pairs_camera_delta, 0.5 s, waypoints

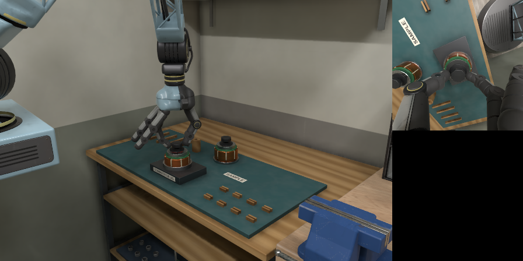R -59 30 1093, 2 95 32, -96 11 -26, 35, tips 0 -29 176, 30 122 160, 0 28 178, -30 124 157. Camera 497, -3 -95 -32

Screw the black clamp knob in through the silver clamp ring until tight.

position x=+0 y=+0 z=+0 rotation rx=+0.0 ry=+1.5 rz=+0.5 grip=-21 thumb thumb_x=+0 thumb_y=+28 thumb_z=-11 index index_x=+0 index_y=-9 index_z=+7 middle middle_x=+0 middle_y=-41 middle_z=-18 ring ring_x=+0 ring_y=-11 ring_z=+8
